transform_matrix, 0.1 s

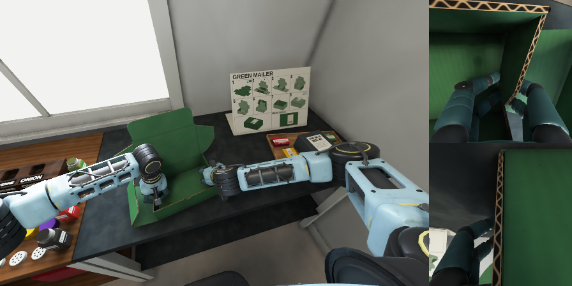R 498 -100 40, 68 9 -73, -17 99 -4, 3, tips 18 -5 129, 19 14 128, -19 13 130, -19 -5 130. L 450 116 18, -1 14 -99, -17 98 14, 0, tips 16 6 129, 19 -6 129, -19 -4 129, -19 8 130. Base. Head -15 47. Camera 125 -23 613, 66 -17 -73, -26 -97 0
right matrix: -0.713 -0.165 0.681 0.498 -0.144 0.986 0.088 -0.100 -0.686 -0.035 -0.727 0.040; gripper: 0.003; thumb: 0.018 -0.005 0.129; index: 0.019 0.014 0.128; middle: -0.019 0.013 0.130; ring: -0.019 -0.005 0.130
left matrix: -0.986 -0.167 -0.012 0.450 -0.167 0.977 0.136 0.116 -0.011 0.136 -0.991 0.018; gripper: 0.000; thumb: 0.016 0.006 0.129; index: 0.019 -0.006 0.129; middle: -0.019 -0.004 0.129; ring: -0.019 0.008 0.130
base: 0.000 0.000 0.000
head: -0.261 0.820

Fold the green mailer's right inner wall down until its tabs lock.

right matrix: -0.715 -0.166 0.680 0.497 -0.146 0.985 0.087 -0.098 -0.684 -0.037 -0.728 0.026; gripper: 0.000; thumb: 0.019 0.014 0.117; index: 0.019 -0.013 0.113; middle: -0.019 -0.020 0.108; ring: -0.019 0.027 0.106
left matrix: -0.987 -0.161 -0.021 0.448 -0.163 0.977 0.138 0.120 -0.001 0.139 -0.990 0.005; thumb: 0.018 -0.017 0.115; index: 0.020 0.027 0.106; middle: -0.018 0.026 0.107; ring: -0.018 -0.027 0.105
